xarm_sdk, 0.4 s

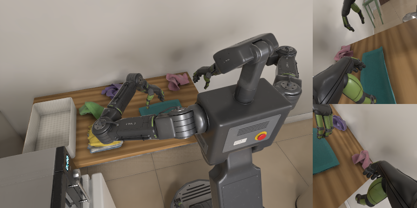R 448 -68 1019, 8 3 -100, 90 43 8, 57, tips 15 11 124, 21 83 126, 4 83 126, -12 83 122, -28 85 109. L 417 215 983, -7 3 -100, -37 93 5, 83, tips 15 2 124, 21 -96 126, 4 -96 125, -13 -96 122, -28 -97 106. Base. Camera -444 442 1863, 68 -19 -71, -29 -95 -3
right.set_servo_cartesian([447.8, -68.2, 1018.5, 175.3, 0.3, 115.5])
right.set_gripper_position(504)
right.move_thumb(14.9, 10.8, 124.4)
right.move_index(21.4, 83.1, 125.6)
right.move_middle(4.2, 82.5, 125.8)
right.move_ring(-12.3, 83.0, 121.8)
right.move_little(-27.9, 85.4, 109.0)
left.set_servo_cartesian([417.2, 215.2, 982.9, 177.1, -2.9, -158.3])
left.set_gripper_position(738)
left.move_thumb(15.1, 2.3, 123.9)
left.move_index(21.2, -96.1, 125.5)
left.move_middle(4.2, -95.8, 125.4)
left.move_ring(-12.6, -96.4, 121.8)
left.move_little(-28.2, -97.1, 106.1)
base.move(0.0, 0.0, 0.0)

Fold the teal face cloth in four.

right.set_servo_cartesian([447.7, -68.1, 1018.7, 175.3, 0.3, 115.5])
right.move_thumb(14.5, 10.1, 124.6)
right.move_index(21.3, 83.1, 125.6)
right.move_middle(4.0, 83.0, 126.0)
right.move_ring(-13.0, 83.2, 121.9)
right.move_little(-27.7, 85.2, 108.7)
left.set_servo_cartesian([414.4, 184.1, 989.7, 179.4, -1.0, -174.5])
left.set_gripper_position(734)
left.move_thumb(15.2, 2.2, 124.0)
left.move_index(21.1, -96.3, 125.5)
left.move_middle(4.3, -95.6, 125.4)
left.move_ring(-12.6, -96.6, 121.8)
left.move_little(-27.8, -96.3, 106.3)
base.move(-0.1, 0.0, 0.0)
